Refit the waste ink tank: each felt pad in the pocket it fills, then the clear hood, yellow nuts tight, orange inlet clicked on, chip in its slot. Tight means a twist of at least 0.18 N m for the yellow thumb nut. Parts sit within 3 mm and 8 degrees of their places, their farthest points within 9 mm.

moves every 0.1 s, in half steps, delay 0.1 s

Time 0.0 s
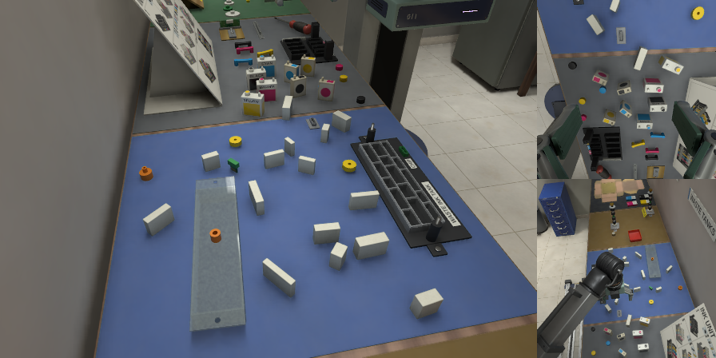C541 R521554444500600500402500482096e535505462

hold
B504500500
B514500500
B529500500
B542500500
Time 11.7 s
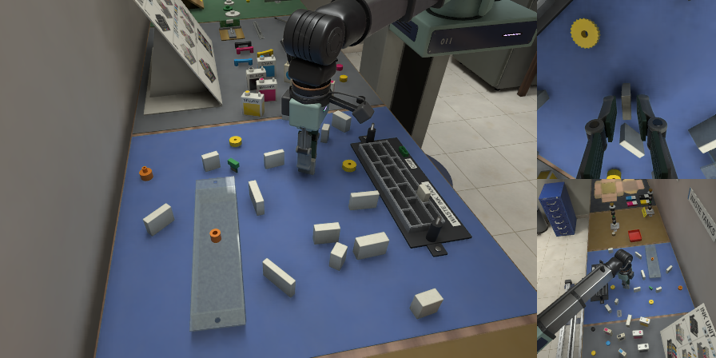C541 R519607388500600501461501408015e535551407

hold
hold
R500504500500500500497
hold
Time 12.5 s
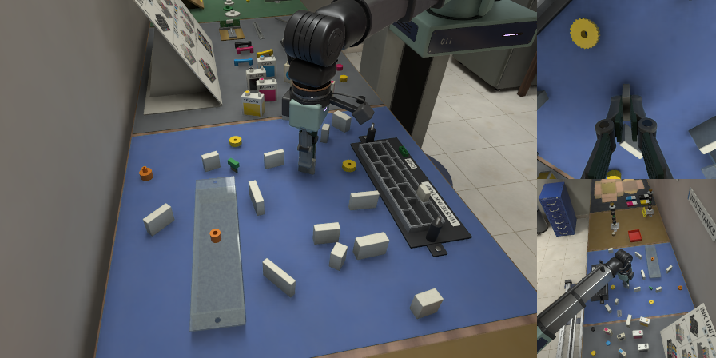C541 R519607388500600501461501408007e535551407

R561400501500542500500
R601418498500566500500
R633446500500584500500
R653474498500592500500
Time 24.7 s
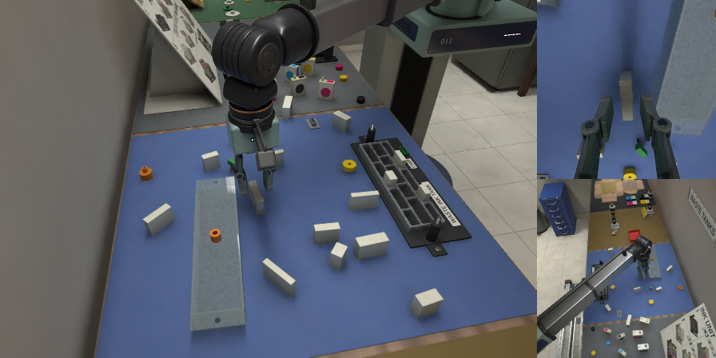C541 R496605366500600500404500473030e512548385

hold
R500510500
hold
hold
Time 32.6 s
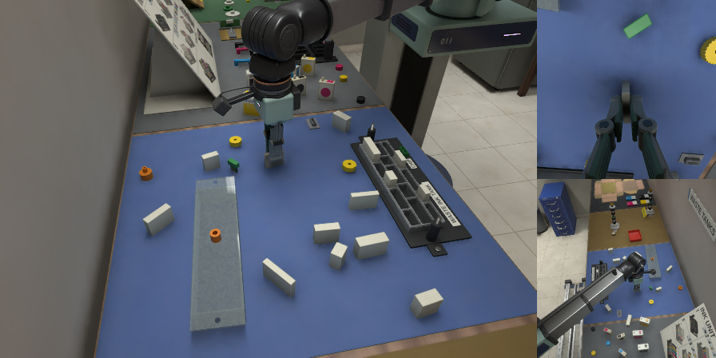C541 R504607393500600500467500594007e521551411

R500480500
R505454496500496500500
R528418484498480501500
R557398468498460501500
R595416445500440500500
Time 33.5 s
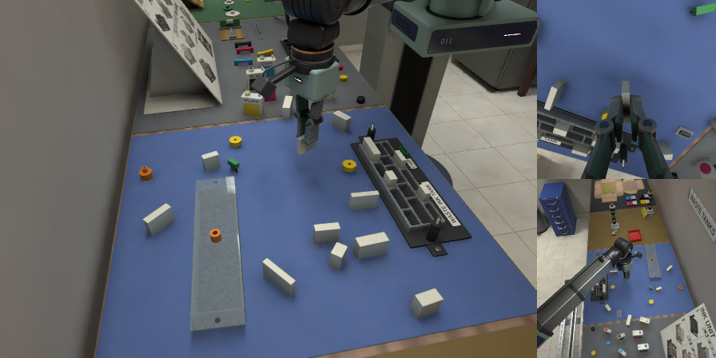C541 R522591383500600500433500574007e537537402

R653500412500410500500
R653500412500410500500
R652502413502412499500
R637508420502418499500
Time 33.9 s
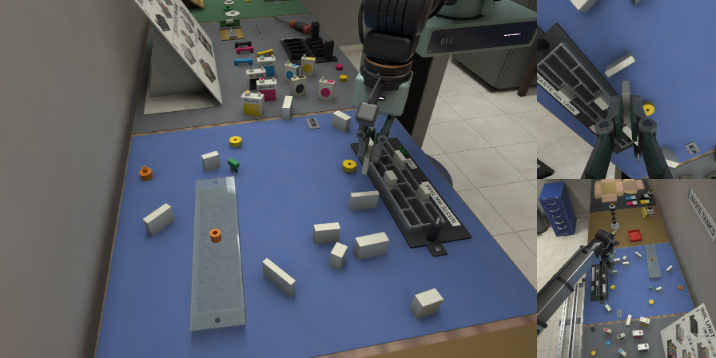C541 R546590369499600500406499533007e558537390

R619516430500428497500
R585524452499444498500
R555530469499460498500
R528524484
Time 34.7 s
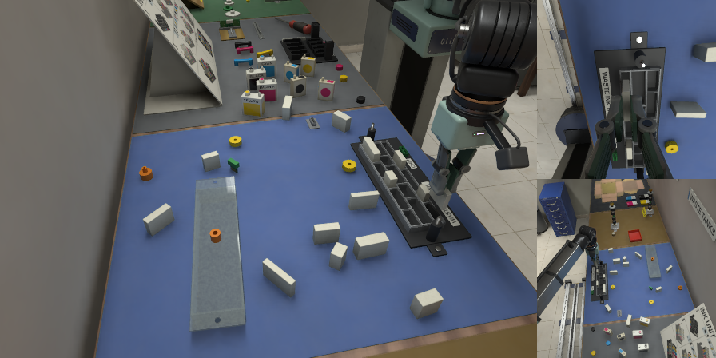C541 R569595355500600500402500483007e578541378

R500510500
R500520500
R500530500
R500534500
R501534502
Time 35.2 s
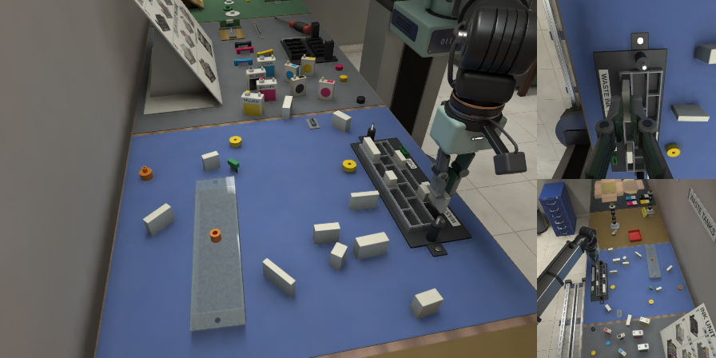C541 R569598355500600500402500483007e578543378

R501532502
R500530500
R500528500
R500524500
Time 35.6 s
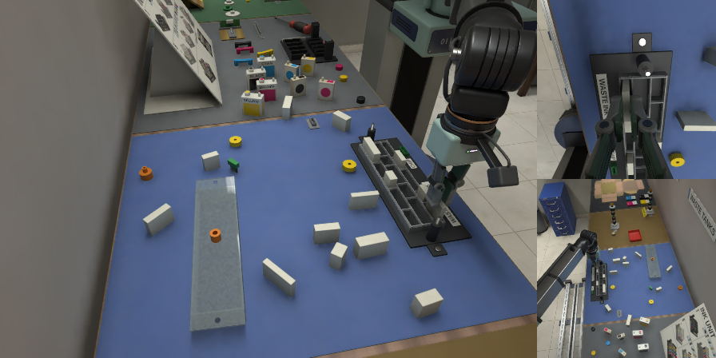C541 R569603355500600500401500483007e578548378

R500520500
hold
hold
R500506500500498500511
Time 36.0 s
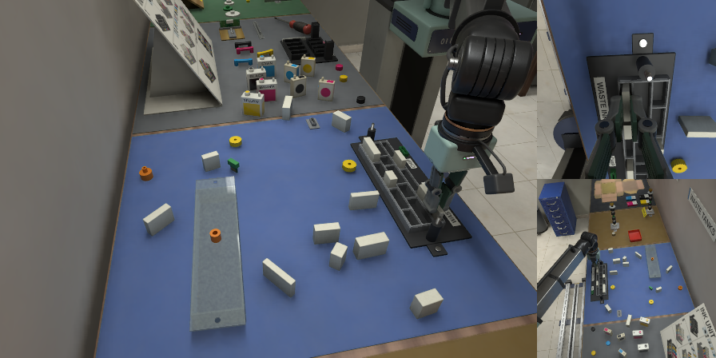C541 R569605355500600500401500483007e578550378

hold
R500504500
R500494500
R495472497
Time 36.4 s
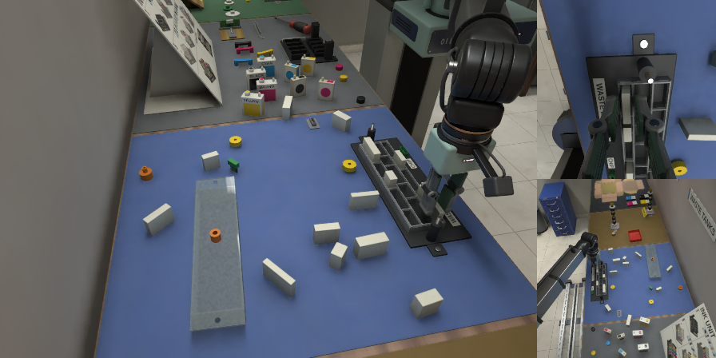C541 R569606355500600500402500482018e578551378

R481454490500496500508
R443442473500484500500
R400446454500472500500
R365462436500464500500
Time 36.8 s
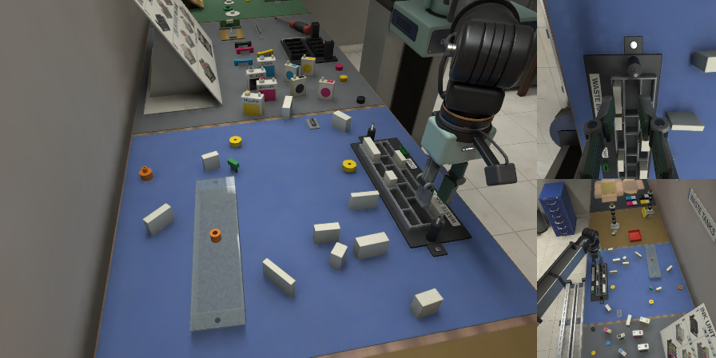C541 R565599353500600500403500478026e576545377

R345478429500460500500
R340492426500458500500
R336498424500456500500
R336500424500456500500
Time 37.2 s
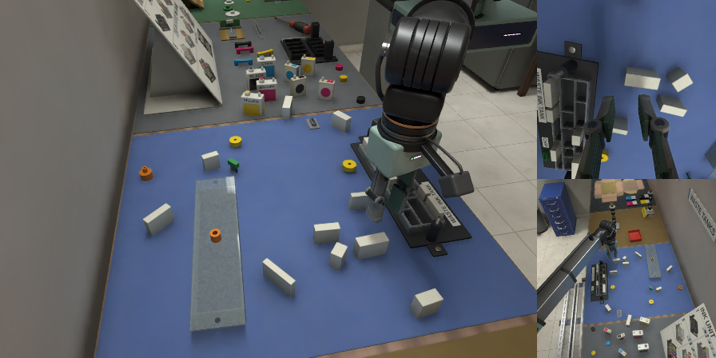C541 R541596342500600500410500457026e555541365

R337500426500458500500
R352502431500462500500
R370504440498466501500
R402510455498474501500
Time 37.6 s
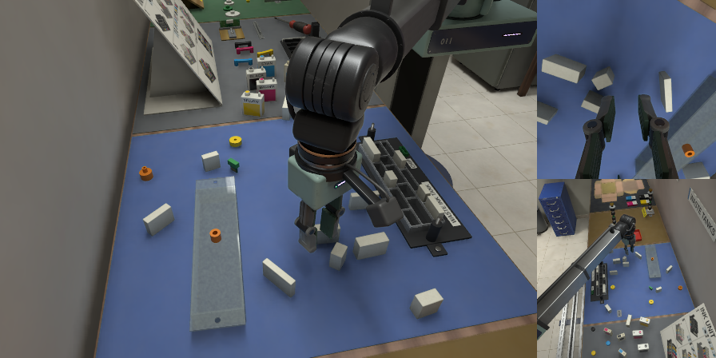C541 R516596330501600500422501438026e531541352

R432512469498480501500
R462512483
hold
hold
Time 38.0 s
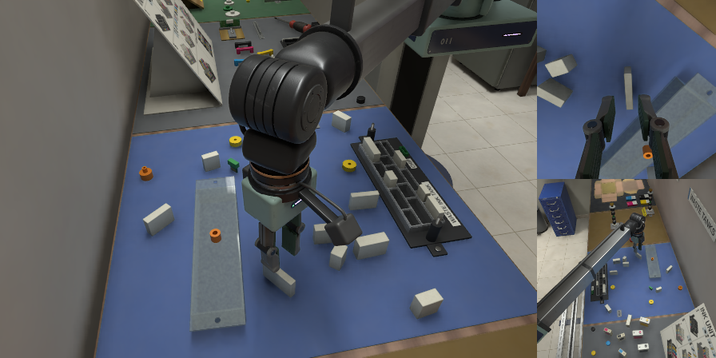C541 R505597325500600500429500430026e519542346

hold
hold
R500518500
R500534500500498500500
R500548500
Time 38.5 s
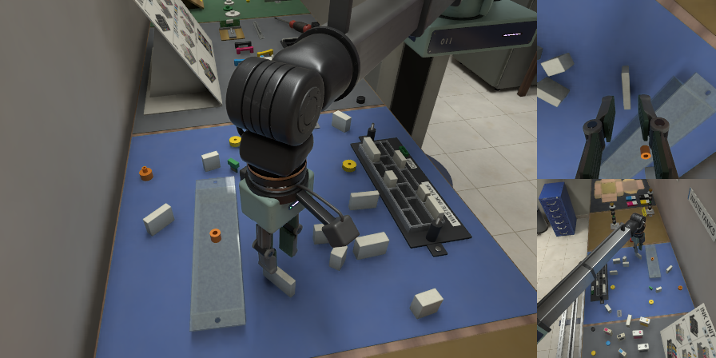C541 R504598325500600500429500429026e518543346

R500550500
R500542500
R500530500500500500481
R500518500
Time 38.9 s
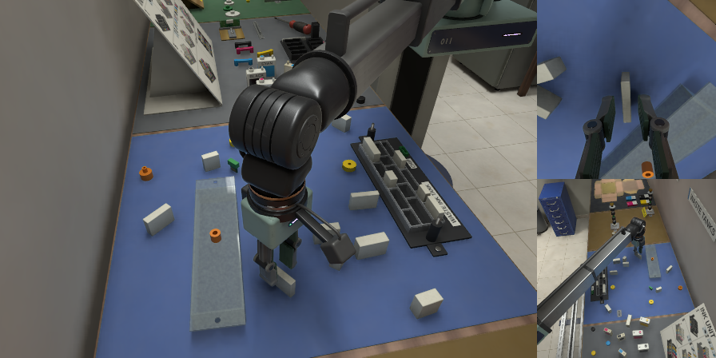C541 R505606325500600500430500429026e518550346

R500510500
hold
hold
hold
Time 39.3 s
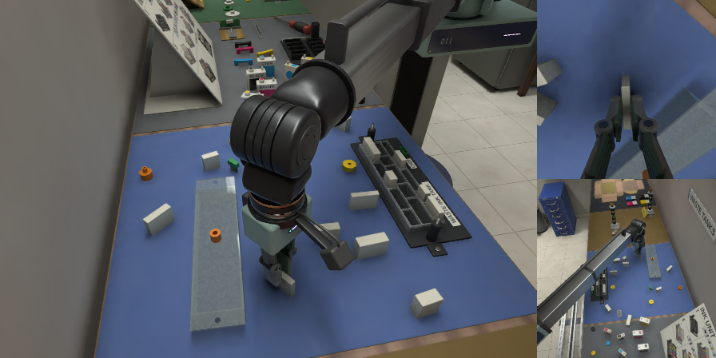C541 R505608325500600500430500429008e518552346

R500502500500500500497
hold
hold
R500482500
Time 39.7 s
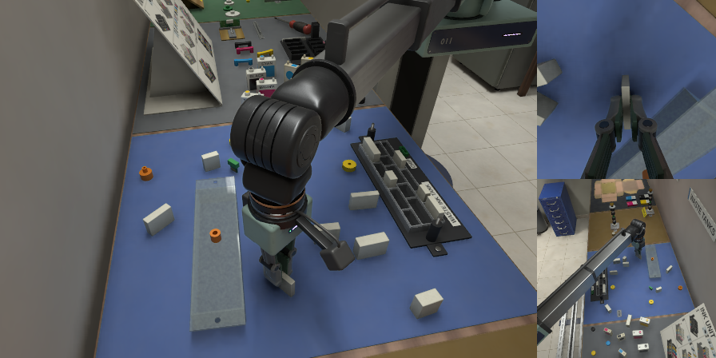C541 R505608325500600500430500429007e518552346

R503458503
R517422514500506500500
R538402533500512500500
R569414557500522500500
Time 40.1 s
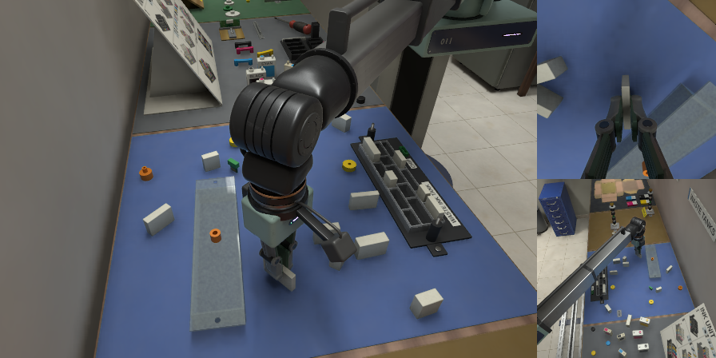C541 R505603325500600500430500429007e518547346

R596440579500528500500
R613470593500532500500
R622486601500534500500
R624496602500534500500
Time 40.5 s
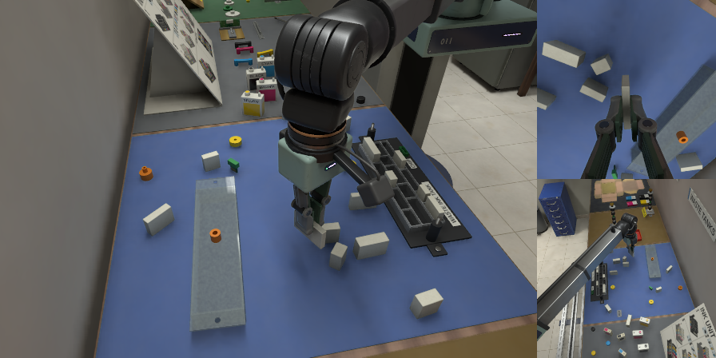C541 R518591336500600500421500439007e531537357

R625498604502534499500
R626500603502534499500
R626500603502534499500
R624500602500534500500
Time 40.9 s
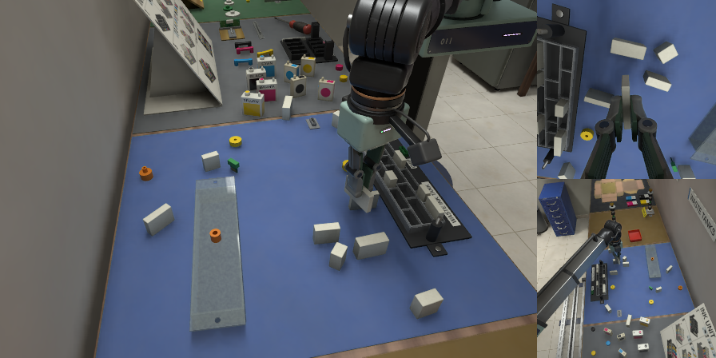C541 R538591352500600500411500455007e550537374

R619502601500534500500
R608510590500530500500
R590518575502526499500
R562526552502520499500
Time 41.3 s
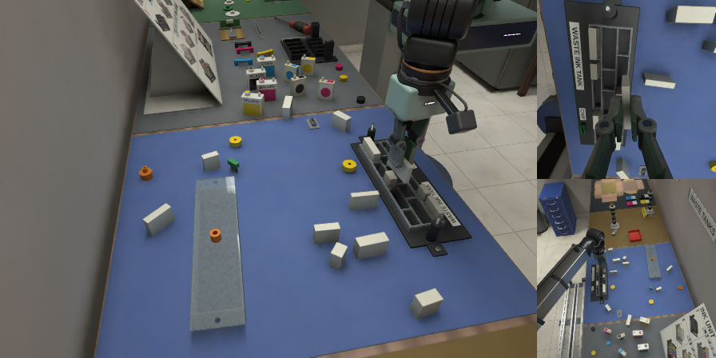C541 R557591368499600500404499473007e568537391

R538530533502514499500
R519524516
hold
R504504502500502500500
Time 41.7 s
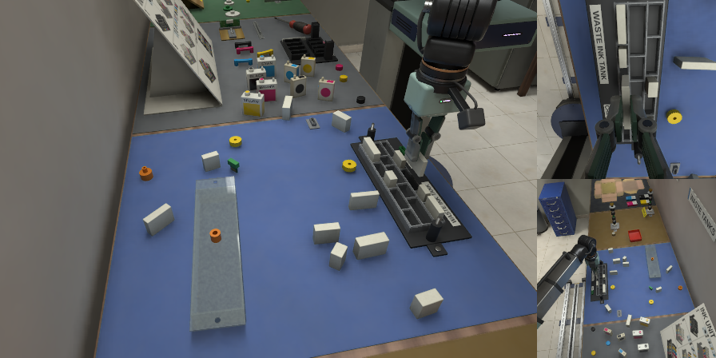C541 R565595375500600500402500482007e576541398

hold
R500500500
hold
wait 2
R500510500
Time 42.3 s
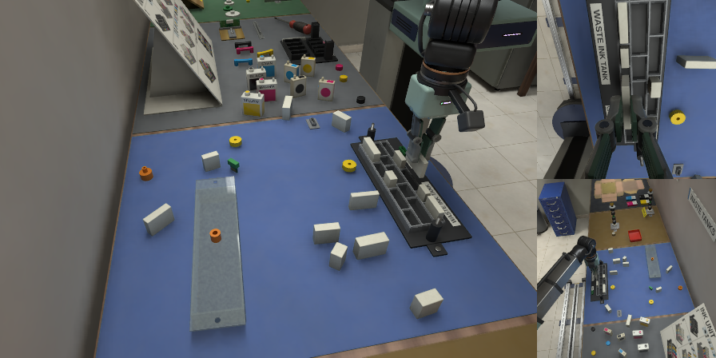C541 R566596375500600500402500483007e576541398

R500522500
R500532500
R500536500
R500536500
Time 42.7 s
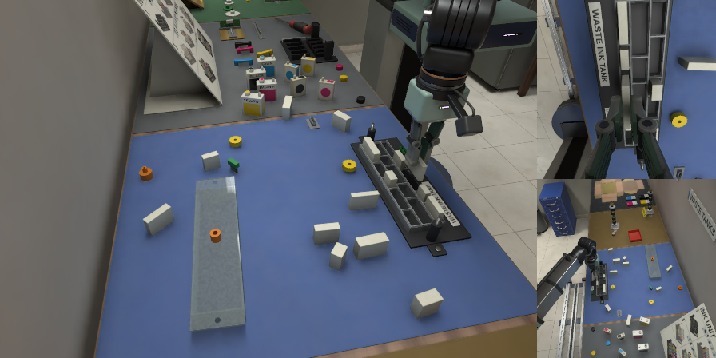C541 R566598375500600500402500482007e576544398

R500534500
R500530500
R500526500
R500522500
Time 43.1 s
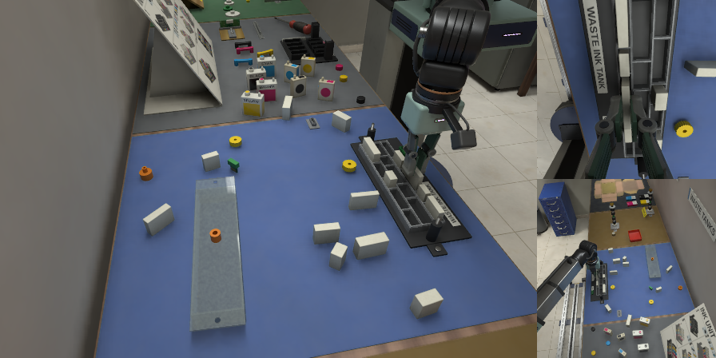C541 R566604375500600500402500482007e576548398

R500520500
hold
hold
hold
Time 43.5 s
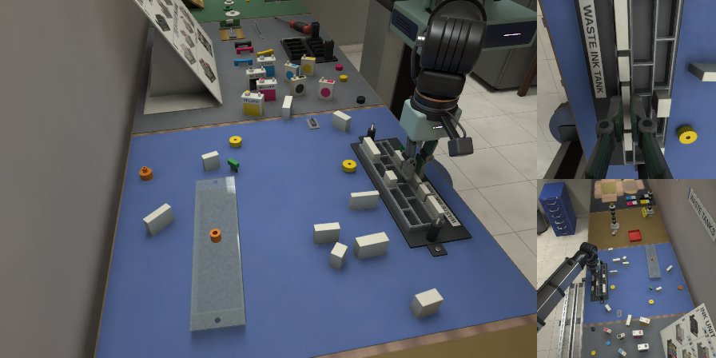C541 R566606375500600500402500482007e576551398

R500504500500500500511
R500502500
hold
R500494500
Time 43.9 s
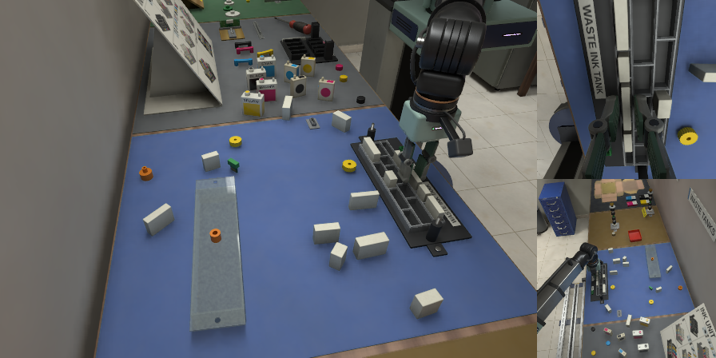C541 R566607375500600500402500482018e576551398

R497476500
R492456494500496500506
R473444481500472500500
R452444465500446500500
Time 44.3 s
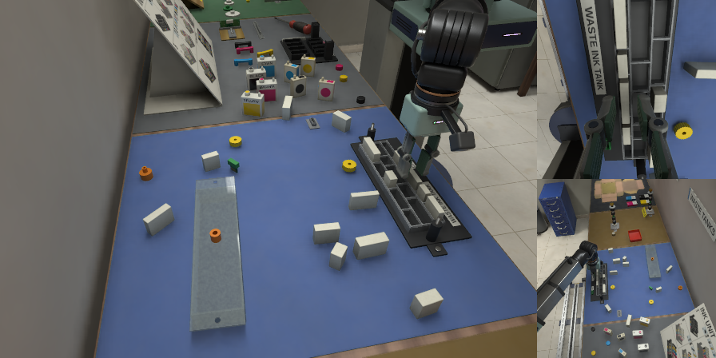C541 R565603375500600500402500481024e576549398

R430456449500424500500
R418470441500414500500
R412486436500408500500
R409494433500408500500
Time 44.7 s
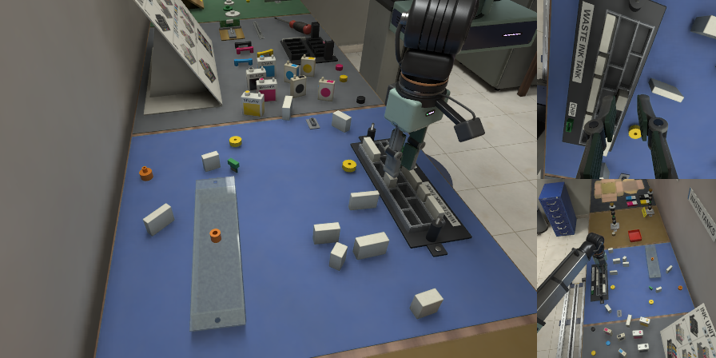C541 R554596367500600500417500445024e567542391

R409498433500406500500
R406500433500406500500
R409500433500408500500
R410502435500410500500
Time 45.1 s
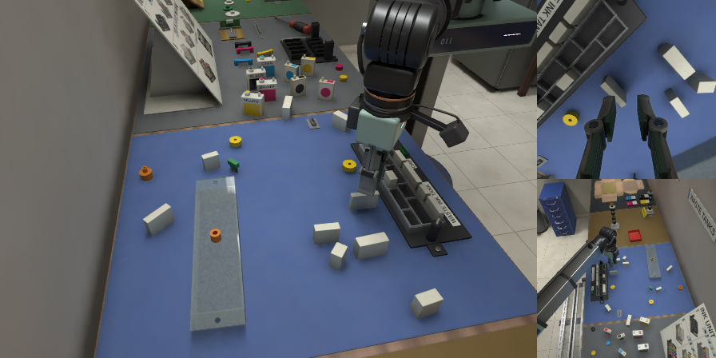C541 R540595357500600500455500411024e553541380

R420504442500418500500
R432506450498430501500
R449510462498446501500
R465512474498462501500
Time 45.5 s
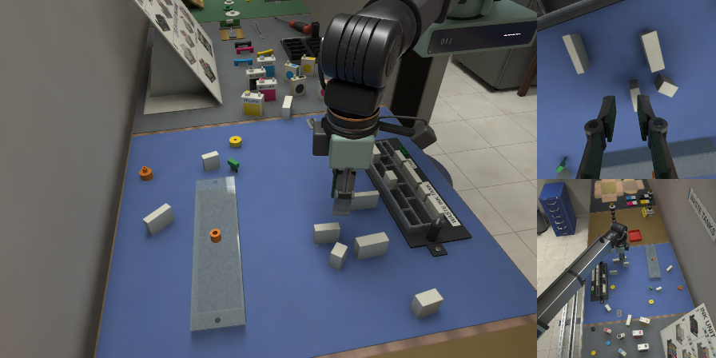C541 R527596347500600500497500400024e541541369

R478510487500476500500
hold
hold
R500500500
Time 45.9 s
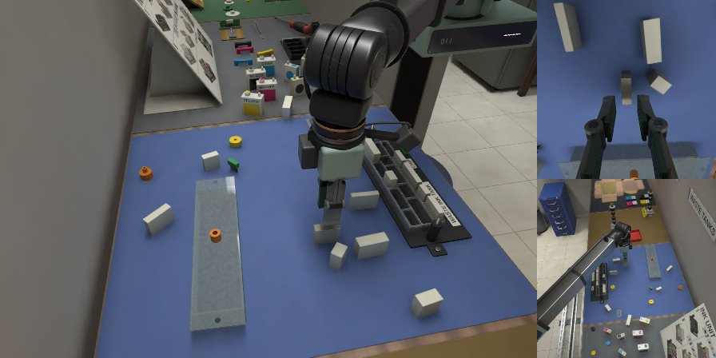C541 R524598345500600500511500401024e537543366

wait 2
R502516499
R502534499
R500548500500502500500
R500552500
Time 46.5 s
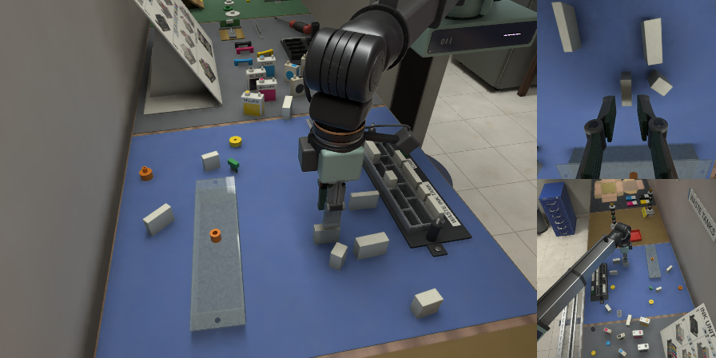C541 R524599345500600500511500401024e537544366

R501542502
R501530502500500500485
R500518500
hold
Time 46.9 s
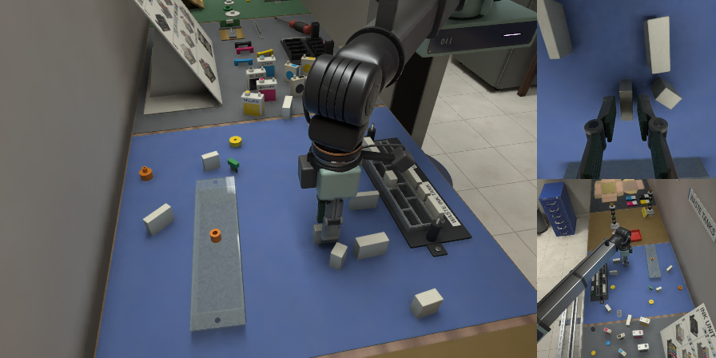C541 R524606345500600500510500401024e537551366

hold
R500504500500500500495
hold
hold
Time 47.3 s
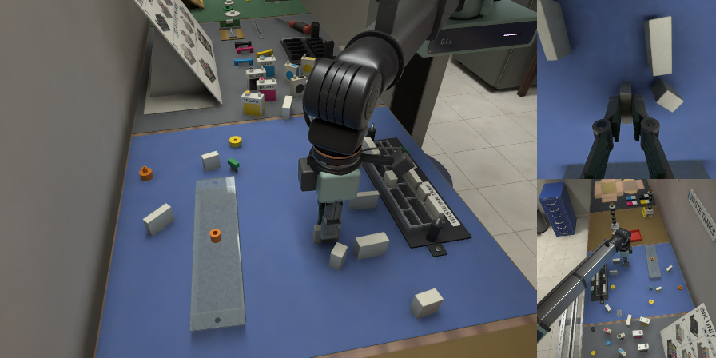C541 R524607345500600500510500401011e537551366

R500504500500500500506
hold
hold
R500480500
R501454502500504500500
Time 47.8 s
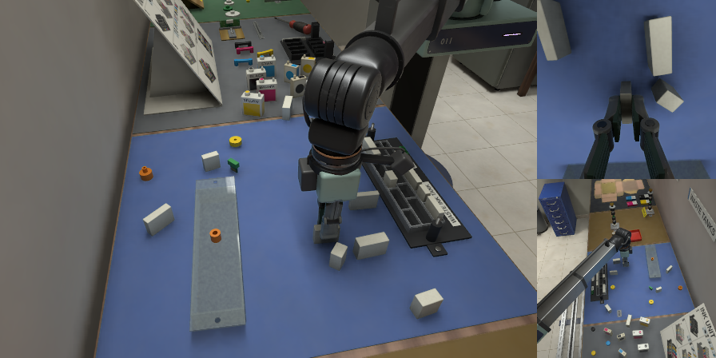C541 R524607345500600500510500401011e537551366

R512424514500520500500
R524408532500540500500
R542420553500562500500
R557440570500580500500
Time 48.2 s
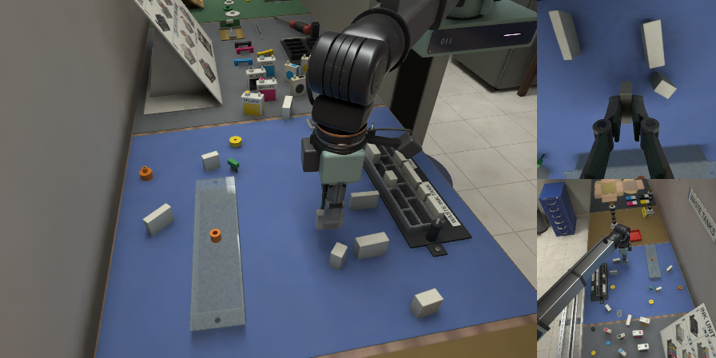C541 R525598347500600500502500400011e538543368

R567466582500590500500
R569484588500594500500
R572494591500596500500
R572498591502596499500
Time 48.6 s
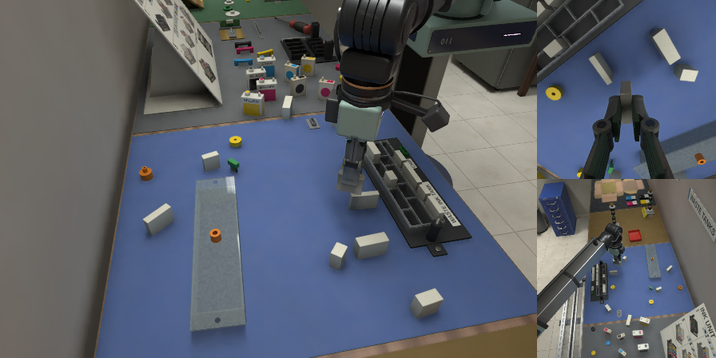C541 R535590359500600500457499410011e548537380

R574502590502596499500
R572504588502594499500
R564512579500588500500
R554520567500576500500
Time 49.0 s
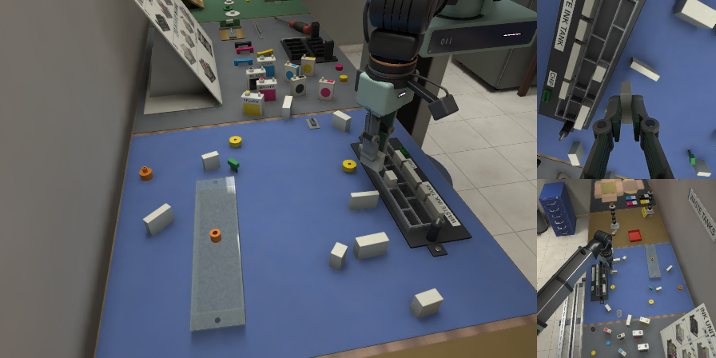C541 R547590373500600500418500443011e559537395

R537526547500560500500
R522528529502542499500
R510520515502526499500
hold
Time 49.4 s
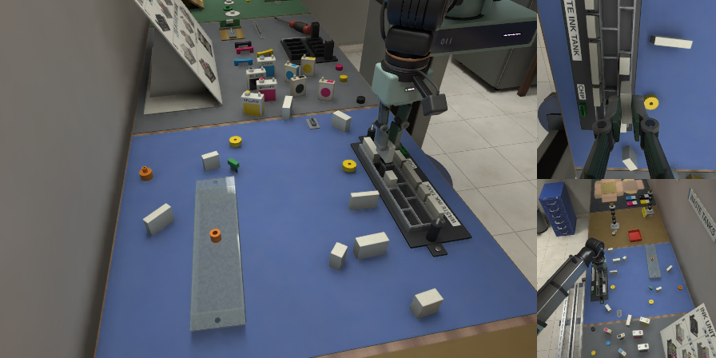C541 R554594382500600500403500477011e566540404

hold
R500500500
hold
hold
R500512500
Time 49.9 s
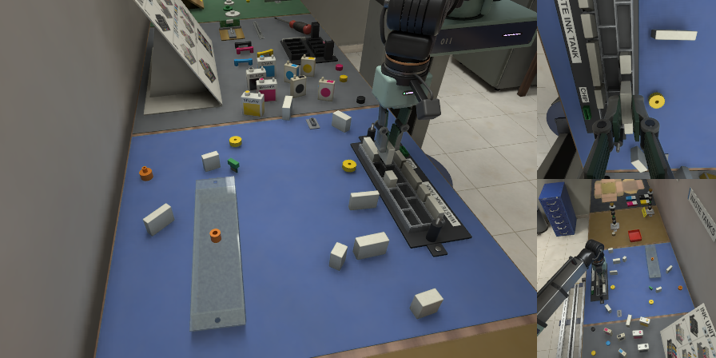C541 R554595383500600500402500483011e566541404

R500524500
R500534500
R500536500
R500536500
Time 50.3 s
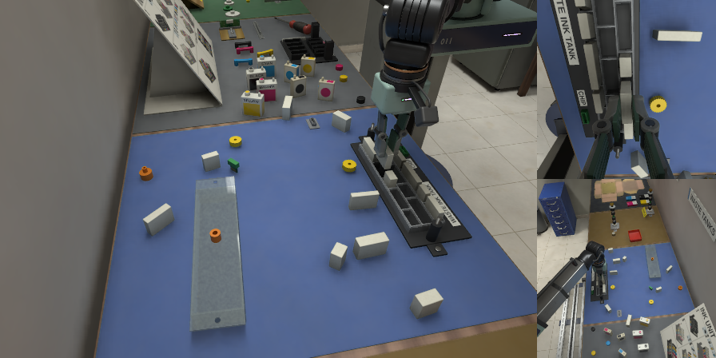C541 R554599383500600500402500482011e566544404

R500532500
R500530500
R500526500
R500524500
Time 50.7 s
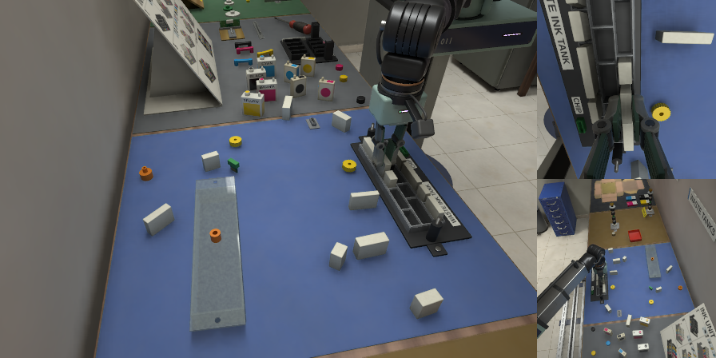C541 R554604383500600500402500482011e566548404

R500520500
hold
hold
hold
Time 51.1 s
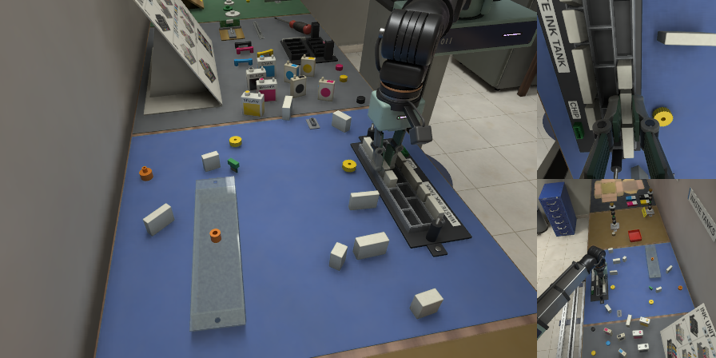C541 R554606383500600500402500482011e566551404

R500504500500500500511
R500502500
hold
R500494500
R499476498
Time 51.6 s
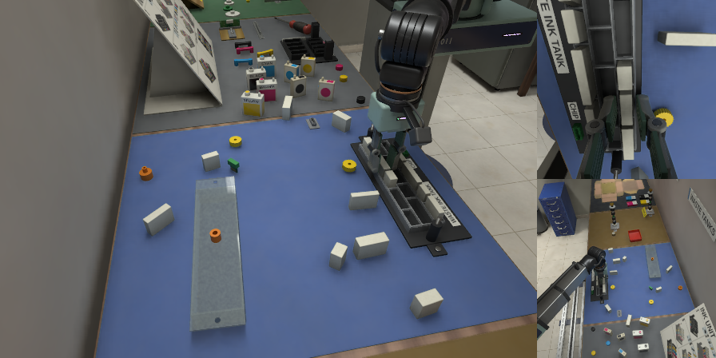C541 R554607383500600500402500482022e566551404

R498458494500494500504
R492450488500472500500
R489454481500444500500
R484464472500424500500
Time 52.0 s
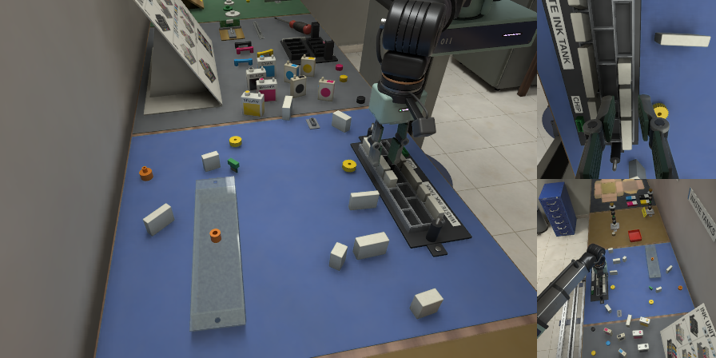C541 R554602382500600500402500478026e566547404

R479472466500412500500
R475482461500408500500
R474488457500408500500
R472492455500408500500
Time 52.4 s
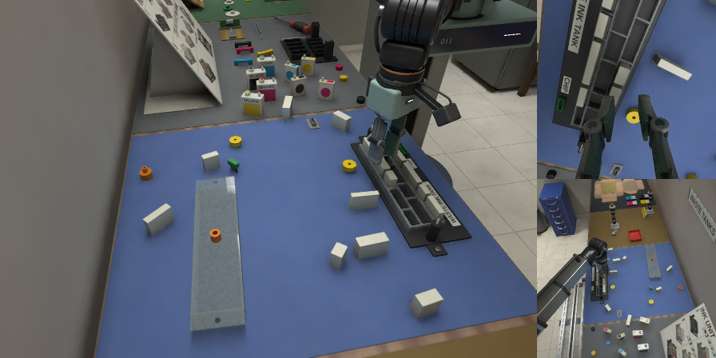C541 R551596377500600500421500439026e563542399

R471496454500406500500
R472500455500408500500
R472504455500410500500
R476506460498418501500
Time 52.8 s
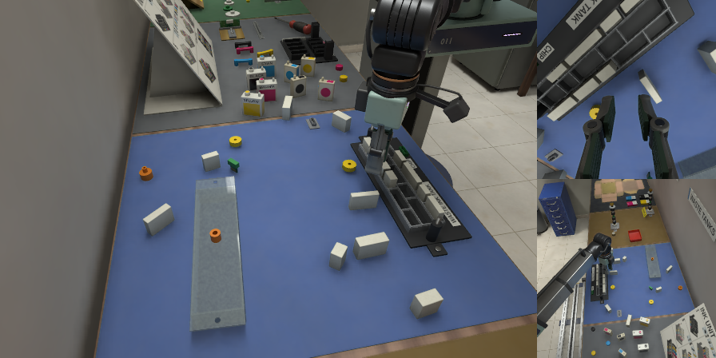C541 R546595370500600500461500408026e558541391

R479508466498428501500
R485508476500444500500
R490510485500460500500
R496508493500476500500
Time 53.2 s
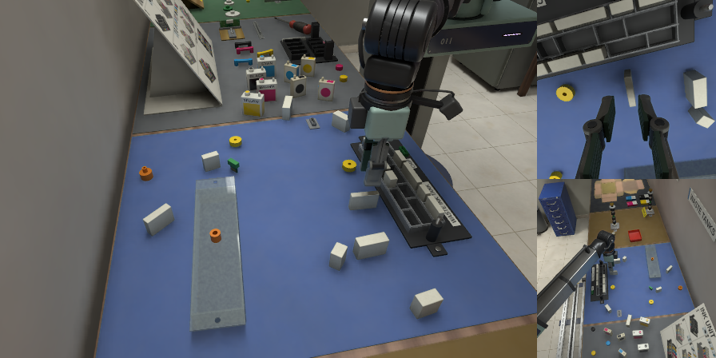C541 R543597364500600500502500400026e555542386

hold
hold
R500500500
hold
